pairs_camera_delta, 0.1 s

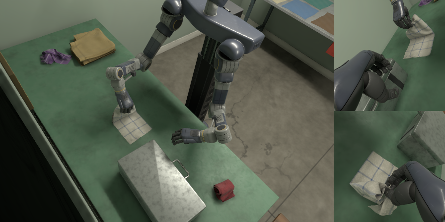R -230 -19 1365, -23 43 88, 60 77 -22, 0, tips 15 43 122, 20 57 125, 3 55 124, -13 51 122, -28 53 109. L 69 148 1228, -43 48 76, 89 39 25, 45, tips 14 -17 124, 21 -77 125, 4 -77 125, -13 -77 122, -28 -79 110. Base. Camera 2041, 10 -59 -80

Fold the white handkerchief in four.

R: position x=+11 y=+14 z=-3 rotation rx=+1.5 ry=-1.0 rz=+0.9 thumb thumb_x=+4 thumb_y=+22 thumb_z=-11 index index_x=+0 index_y=-16 index_z=-6 middle middle_x=+1 middle_y=-6 middle_z=-3 ring ring_x=+0 ring_y=+0 ring_z=+0 little little_x=+0 little_y=+0 little_z=+0 | L: position x=+0 y=+0 z=+0 grip=-1 thumb thumb_x=+0 thumb_y=+0 thumb_z=+0 index index_x=+0 index_y=+0 index_z=+0 middle middle_x=+0 middle_y=+0 middle_z=+0 ring ring_x=+0 ring_y=+0 ring_z=+0 little little_x=+0 little_y=+0 little_z=+0 | base forward=+0 left=+0 turn_left=+0.0
